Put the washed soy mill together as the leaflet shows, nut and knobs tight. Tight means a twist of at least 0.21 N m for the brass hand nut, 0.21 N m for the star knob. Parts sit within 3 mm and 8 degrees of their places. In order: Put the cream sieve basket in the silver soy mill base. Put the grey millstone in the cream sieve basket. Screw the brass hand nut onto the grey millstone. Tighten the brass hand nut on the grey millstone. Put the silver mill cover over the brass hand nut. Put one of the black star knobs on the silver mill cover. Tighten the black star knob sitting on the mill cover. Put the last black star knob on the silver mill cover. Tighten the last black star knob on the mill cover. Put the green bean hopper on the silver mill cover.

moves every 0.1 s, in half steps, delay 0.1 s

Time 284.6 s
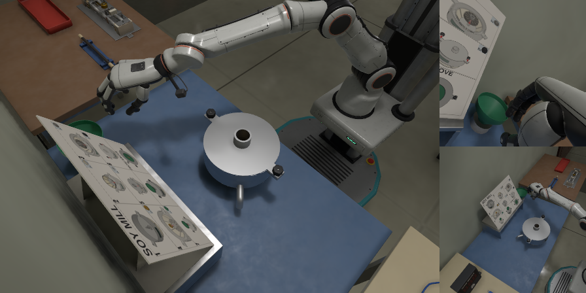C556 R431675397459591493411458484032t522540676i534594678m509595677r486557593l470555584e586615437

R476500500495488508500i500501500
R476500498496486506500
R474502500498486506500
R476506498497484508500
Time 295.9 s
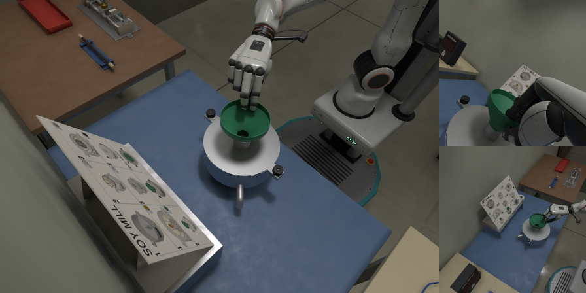C556 R532662393487587453466452419001t522551677i535572678m510575678r485561580l469559572e643587452

Rt500498500i500503500m500502500
Rt500495500i500507500m500507500r500499502l500499502
Rt500490500i500514501m499515499r501496504
Rt500486500i500518500m499517500r500498508l501497507
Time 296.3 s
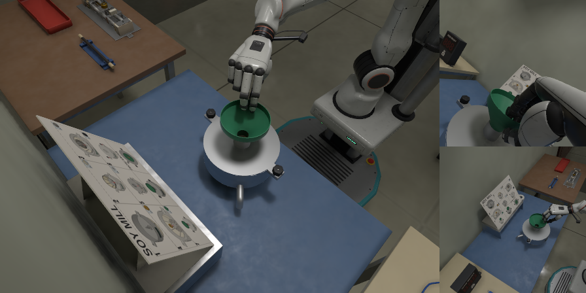C556 R532662393487587453466452419007t522549677i534576678m510578678r485560580l469559573e643587452

Rt500485500i500520500m500516500r500499506l501499504
Rt500491500i499512499r500500504l501498508
Rt500497500r500500503l501499506
Rt500501500m500501500r500500503
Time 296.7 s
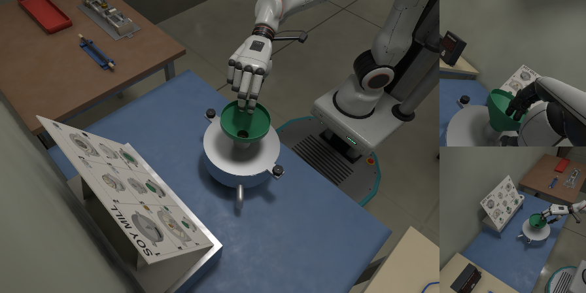C556 R532662393487587453466452419044t521533677i534598678m509598678r486558587l469557579e643587452

Rr500500503
Rr500500503
Rr500500503l500500501
hold
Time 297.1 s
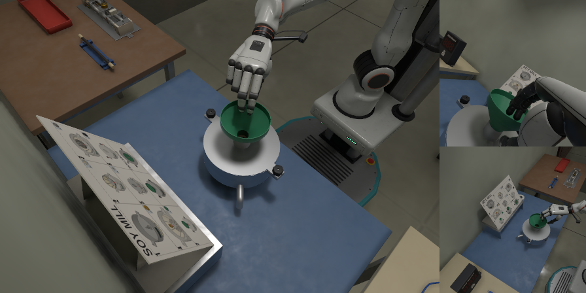C556 R532662393487587453466452419044t522533677i533599678m509599678r486557592l470556584e643587452

hold
R502498500t500494500i500506500m500506500
R502494500t500489500i500512500m500512500
R504482504t500484500i500516500m500516500
R503466508t500482500i500517500m500517500
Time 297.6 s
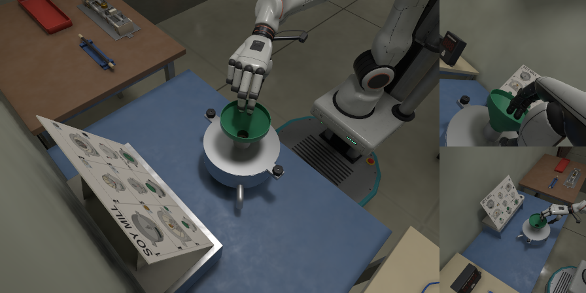C556 R532662393487587453466452419055t521529677i533604678m509605678r486558593l469556585e644587452

R505448512t500482500i500517500m500517500
R507436516t500488500
R511430523
R514434531
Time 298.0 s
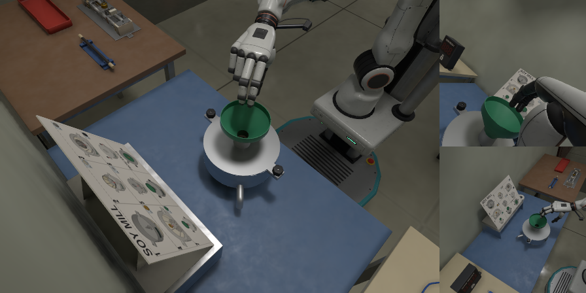C556 R533652396486587453466452419097t521507677i534625678m509626678r486558593l469556585e648587452

R519440545
R524448556
R524456558
R521466551
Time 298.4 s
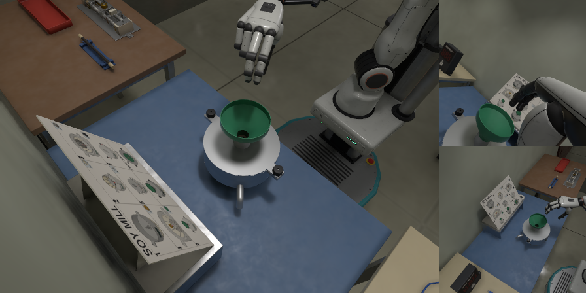C556 R537638407486587453466451420100t521506677i534627678m509627678r486558593l469556585e655587451

R515478539
R510486525
R505494510
hold
